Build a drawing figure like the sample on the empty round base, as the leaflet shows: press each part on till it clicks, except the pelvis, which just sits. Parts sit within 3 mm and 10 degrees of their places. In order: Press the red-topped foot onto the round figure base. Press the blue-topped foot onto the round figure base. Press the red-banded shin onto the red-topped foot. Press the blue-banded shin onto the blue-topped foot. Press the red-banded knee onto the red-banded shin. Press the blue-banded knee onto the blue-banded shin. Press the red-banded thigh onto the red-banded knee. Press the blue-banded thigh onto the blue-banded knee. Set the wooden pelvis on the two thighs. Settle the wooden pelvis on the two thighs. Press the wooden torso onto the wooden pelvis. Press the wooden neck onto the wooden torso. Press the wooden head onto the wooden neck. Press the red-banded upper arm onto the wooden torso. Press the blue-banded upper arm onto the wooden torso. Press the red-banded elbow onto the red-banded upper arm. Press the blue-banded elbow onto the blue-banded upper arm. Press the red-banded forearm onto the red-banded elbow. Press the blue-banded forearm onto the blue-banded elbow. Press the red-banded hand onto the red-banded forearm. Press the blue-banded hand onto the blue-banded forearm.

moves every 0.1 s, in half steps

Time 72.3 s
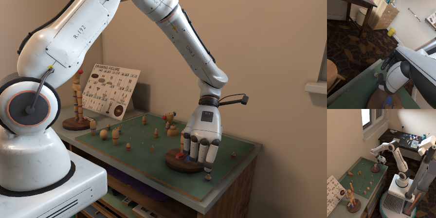C517 R541599406500600500473500404004t524548654i525586657m509561602r486557594l469556584e477469396

R500522500m499500503
R498530500
R498528500
R498518498
R498508498
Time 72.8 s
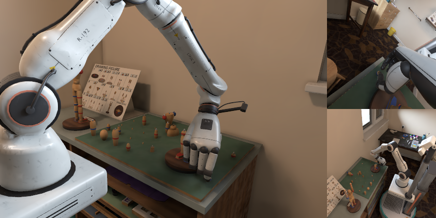C517 R541605406500600500473500404004t524548654i525586657m509561605r486557594l469555585e480472398

hold
hold
Rt500505500i500496500
hold
Ri500496500
Rt500503501i501496500
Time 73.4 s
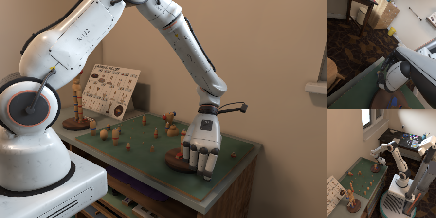C517 R541606406500600500473500404000t524553654i525583657m509561605r486557594l469555585e480472398

Ri501496500
Rt500503500i501496500
Rt500504500i500496500
Rt500504500i500496500
R498496500t500500499i500499500
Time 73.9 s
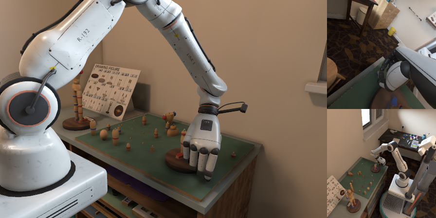C517 R541606406500600500473500404000t524557655i526578658m509561605r486557594l469555585e480472398

R498490500t500501498i500498498m500501499r500500499l501501499
R498482500t501502498i501497497m500500497r500500496l501501497
R500474498t501504498i501495497m500500495l501501496
R498470498t501504499i501495498m500500495r500500496l501500496
R498470500t500504499i500495499m500500495r500500496l500500496
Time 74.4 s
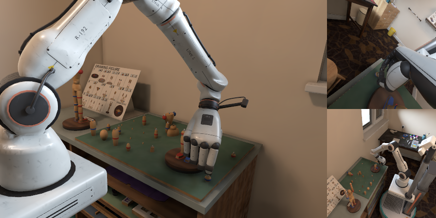C517 R541600406500600500473501404000t525558653i527575655m509562600r486557590l470556581e478470397

R498478500t500505498i500495498m500500496r500500496
Rm500500496r500501496l500501497
R500496498t501506497i501494497m500500496r500501496l501501497
Rt500502499i500498499m500500496r500501496l501501497
Rt501500500i500500499m500501497r499501497l500501497
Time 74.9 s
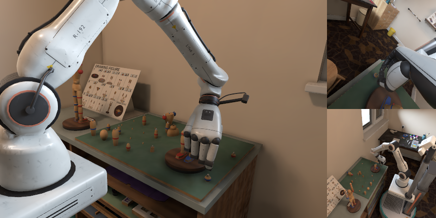C517 R541598406500600500473500404000t524558654i527575656m509562593r486558583l470557576e477469396

R498502500t500499500i500501500m500501499r499501499l500500499
R498506500t500496500i500505500m500500503r500500504l501499502
R498506500t500492501i499508501m500499511r500499505l500498505
Rt500492501i499509501m500499507r500499510
Rm500500504l500499503
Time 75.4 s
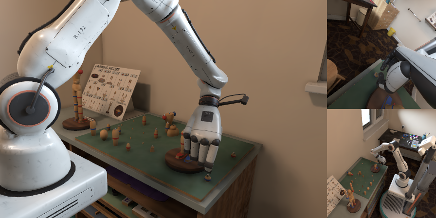C517 R541599406500600500473500404001t524551655i526584657m509561600r486557588l469556579e477469396

R498498498m500500503r500501505l501500502
Rm500500503r500500502l501500502
Rm500500503r500500501l500500502
R498502500m500501503l500500503
R498514500
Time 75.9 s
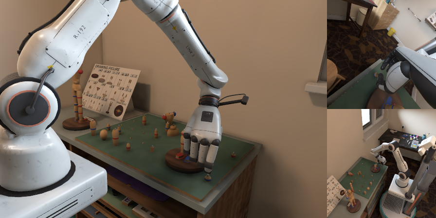C517 R541599406500600500473500404004t524548655i525586657m509562604r486557594l469556582e477469396

R498528498l501500502
R498530498
R498524500500500500500
R498512500
hold
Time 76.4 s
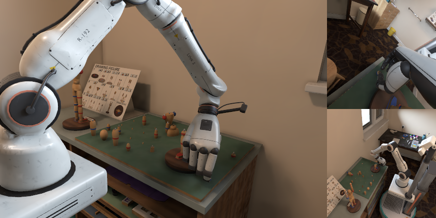C517 R541606406500600500473500404005t524548655i526586657m509562605r486557594l470556584e480472398

hold
Rt500503500i500497500
Rt500505500i500495500
hold
Rt500504500i500495500
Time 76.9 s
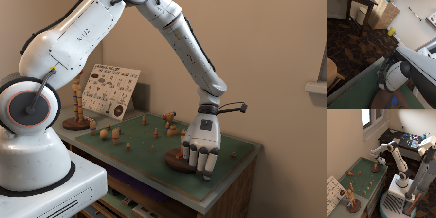C517 R541606406500600500473500404000t524553655i526582657m509562605r486557594l470556584e480472398

Rt500503500i501495500
Rt500503500i501495500
Rt500504499i501495499
Rt500504499i500497499
Rt500501499
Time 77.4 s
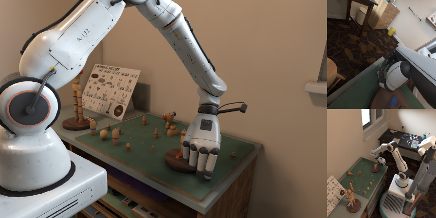C517 R541606406500600500473500404000t524556655i526577657m509562605r486557594l470556584e480472398

Rt501502498i501496497m500500497r500500497l500500498
Rt501503498m500499495r500500496l500500497
R498494498t501504498i501495498r500500496l501500496
R498486498t501505498m500500495r500500496l501501496
R498476500t501506497i501494497m500500495r500500496
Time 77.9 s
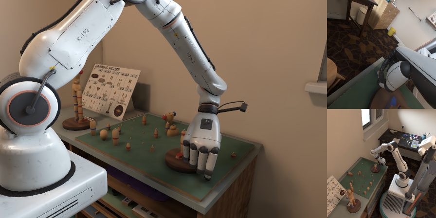C517 R541604406500600500473500404000t524556655i527576657m509562600r486557589l470556580e479472398

R498472500i501494497r500501496l500501497
R498470500t501507496i501493496m500500496r500501496l500501497
R500472498t501508496i501492496m500500496r500501496l500501497
R500484498
R500494500m500501497r499501497l500501497
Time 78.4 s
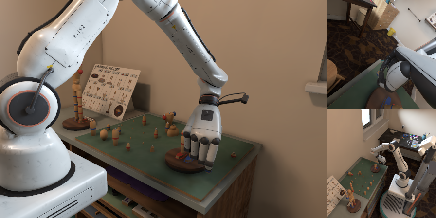C517 R541598406500600500473500404000t524556655i527576657m509562593r486558583l470558575e477469396

R498498500
Rm500501497r499502498l500501498
R498496500
R498480502m500501498r500502498
R497462508500498500500
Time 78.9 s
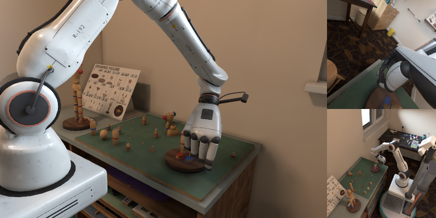C517 R540596406500600500473500404000t524556655i527576657m509563589r486560580l469559572e476468396

R488448522500494500500
R481440539498492500500
R475438555498490500500
R473440562498490502500
R471442566500492502500
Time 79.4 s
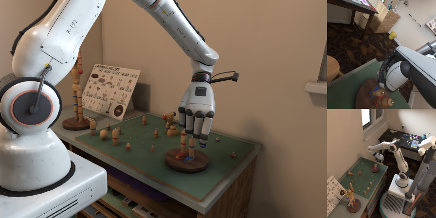C517 R536580418500600499480499402000t524556655i527576657m509564589r486560580l469559572e468464397

R473446564500492500500
R474466557500492502500
R478490545500492502500
R488514524
R495526507
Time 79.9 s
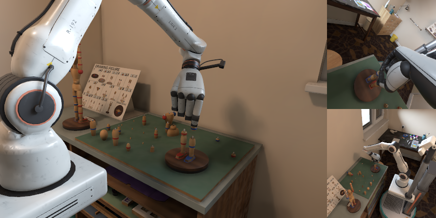C517 R530574432500600498487498401000t524556655i527576657m509564589r486560580l469559572e464464401

R500518498
hold
R498498498
hold
hold
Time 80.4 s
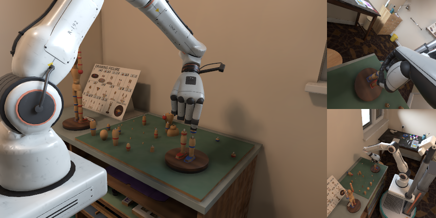C517 R530576432500600499487499401000t524556655i527576657m509564589r486560580l469559572e465465402

R498502498498500502500
R498506498
R500506500498500502500
R500504500
R500504498
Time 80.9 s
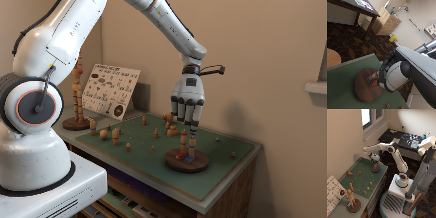C517 R530578432498600497487497401000t524556655i527576657m509564589r486560580l469559572e466466403

R498504498
R498506498
R498506498
R498504498
hold
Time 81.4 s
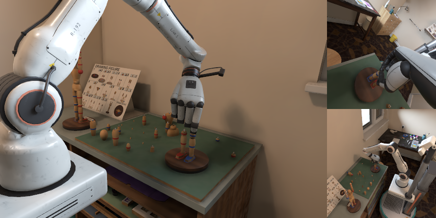C517 R530580432498600497487497401000t524556655i527576657m509564589r486560580l469559572e467466403

hold
hold
R500502498t503514493i503487492m500500502r500500501l501500501
R500508498t504522487i504479486
R498512498t504523486i503478484m500500501
R498514498t504523487i501478485r499501499
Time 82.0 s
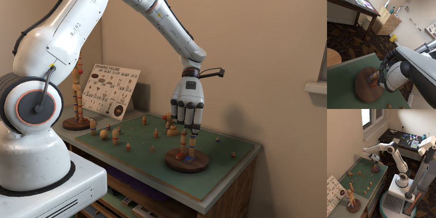C517 R530580432499600497487497401000t523556654i529576657m509564590r486560581l469559573e467467404

R498518498t507525485i504476483m500500499l500500499
R498520498
Rt506525485
Rt506525486
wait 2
R496514497t503513494i502487493
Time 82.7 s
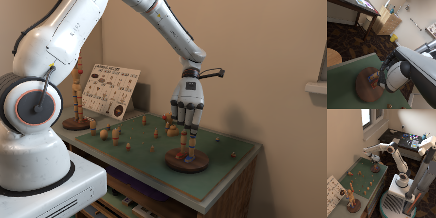C517 R530581432499600497487497401000t522556654i526576657m509564589r485561580l469559572e467467404

R496508497t500500499i500499500
R498504500t500499500i500501500
R498502500t500498500i500502500
R498500498t500497500i500503500
R498494498t500497500i500503500
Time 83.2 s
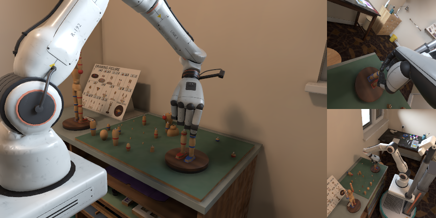C517 R530581432498600497487497401000t522554654i526578656m509564589r485561580l469559572e467467404

R498476500t501495500i499507500m500499506r500497504l501498504
R491460503t502497501m500498510r501496505
R468460511t502498501m500498511r500498509l501498508
R441470523m499500508r500499507l501499506
R422488531m499499504r500499505
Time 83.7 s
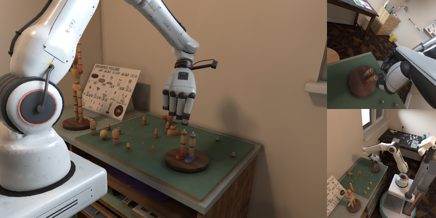C517 R521573436499600497487497401003t524549655i525585657m509562602r486557590l469556581e462463402

R413500534500500500500m500500503r500500503l500500502
R409506535502500500500m500500503r500500503l500500503
R409506535502500500500m500501502r500500503
R409508535
R409508537502500502500l501499501
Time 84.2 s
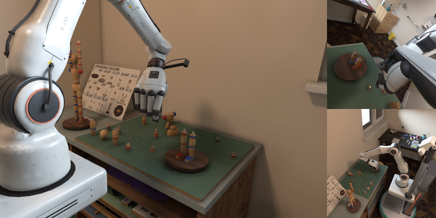C517 R497575447500600498487498401003t524549655i525585657m509561605r486557594l469556584e452461403

R409508537
R409508535
R409508535502500500500
R409506535504500501500
R411506536
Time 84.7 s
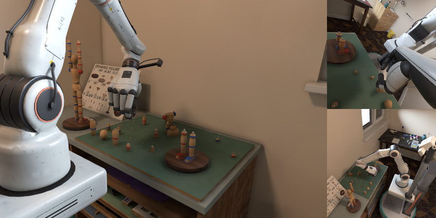C517 R474577457501600499487499401003t524549655i525585657m509561605r486557594l470555585e444460407

R413510534
R422520531
R437528526
R465536514
R489534502504500503500
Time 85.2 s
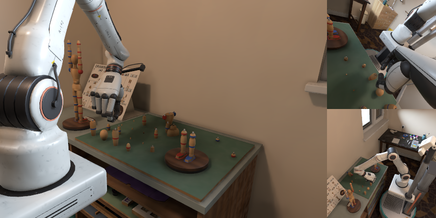C517 R456583465501600499487499401003t524549655i525585657m509561605r486557594l470555585e438464414

R500520498
hold
R500500498
hold
R501502496
